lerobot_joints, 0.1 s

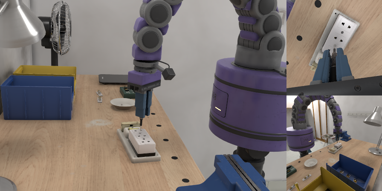R joints -11 13 -20 25 46 15 47, 474 218 122, 0 0 -100, 69 72 0, 14. Torso joints 200. Base. Camera 617 1092 443, -15 -94 -29, -99 14 6
{"j1.pos": -11.0, "j2.pos": 13.3, "j3.pos": -20.3, "j4.pos": 24.7, "j5.pos": 46.1, "j6.pos": 14.5, "j7.pos": 46.6, "grip.pos": 14, "t1.pos": 200.2, "forward.pos": 0.0, "left.pos": 0.0, "turn_left.pos": 0.0}

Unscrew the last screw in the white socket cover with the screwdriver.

{"j1.pos": -8.3, "j2.pos": 13.0, "j3.pos": -23.1, "j4.pos": 24.3, "j5.pos": 51.5, "j6.pos": 15.3, "j7.pos": 73.7, "grip.pos": 4, "t1.pos": 200.3, "forward.pos": 0.0, "left.pos": -0.2, "turn_left.pos": 0.0}
